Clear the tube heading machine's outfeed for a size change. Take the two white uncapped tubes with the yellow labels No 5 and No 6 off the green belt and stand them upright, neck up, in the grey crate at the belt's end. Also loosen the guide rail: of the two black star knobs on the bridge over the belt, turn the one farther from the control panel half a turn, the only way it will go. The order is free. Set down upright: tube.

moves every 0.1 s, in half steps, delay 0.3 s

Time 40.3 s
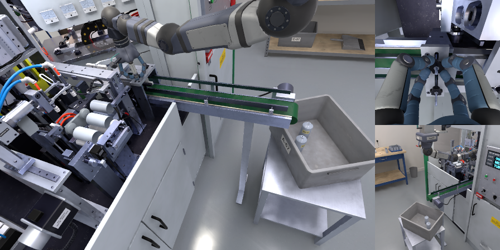C548 R422626443500600500449500586024t500482645i516505645m496522647r476493646e476573406

R494498501500390500500i477492487m502476487r528510485
R494498501502388501500m499477488r526504486
R494498498500390503500i476496486m496478488r524501487
R494498498499390502500
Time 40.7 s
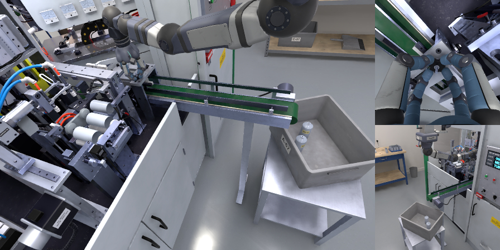C548 R422626444500600500402500521024t500480646i519499646m503520646r478501646e476573407

R494500498500390500500i475497486m495478488r524500487
R494498498502390501500
R494498498500396503500i475498486m495479488r524499487
R493500500499434502500
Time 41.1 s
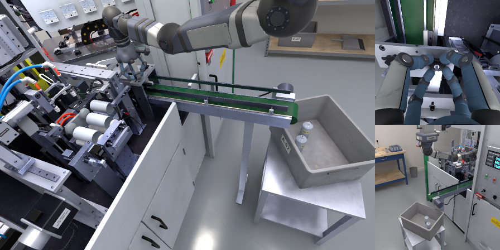C548 R422626444500600499418500443024t500479646i519497646m504519646r479502646e476573407

hold
R491498498t500518490i475494485
hold
R491498498500498503500
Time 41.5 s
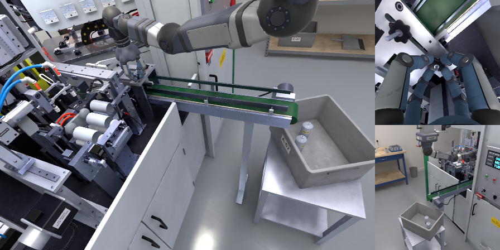C548 R423626444501600500472500404024t500479646i519500646m501519646r479499646e476573407

R491498498500492503500
R491498498500488503500i476493486m498479489r524501487
R491498498502482501500
R490498500500478500500
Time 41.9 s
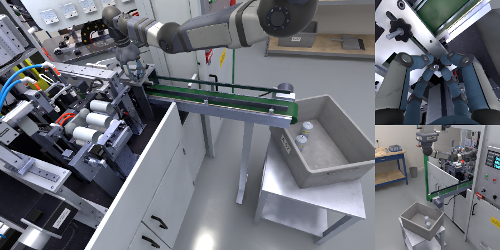C548 R423626444501600500474500403024t500479646i519500646m501519646r478499646e476573407

R490498500499484502500i476491486m501480489r525502486
hold
Ri476488485r525504486
hold
